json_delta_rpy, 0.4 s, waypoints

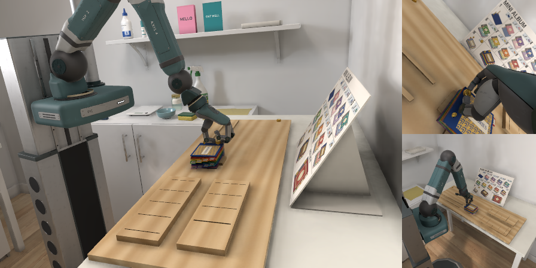R 498 176 57, -5 -2 -100, 94 35 -5, 7, tips 17 29 106, 18 59 108, 6 43 74. Base. Camera 992 -650 414, -53 79 -31, 84 53 -9

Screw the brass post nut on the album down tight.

{"arm": {"position": {"x": -0.5, "y": -0.1, "z": 0.0}, "rotation": {"roll": 0.0, "pitch": 0.2, "yaw": 0.0}, "grip": 0.00, "thumb": {"thumb_x": 1.6, "thumb_y": 10.8, "thumb_z": -3.9}, "index": {"index_x": 2.0, "index_y": -8.0, "index_z": -4.6}, "middle": {"middle_x": 0.1, "middle_y": 0.1, "middle_z": -5.3}}}
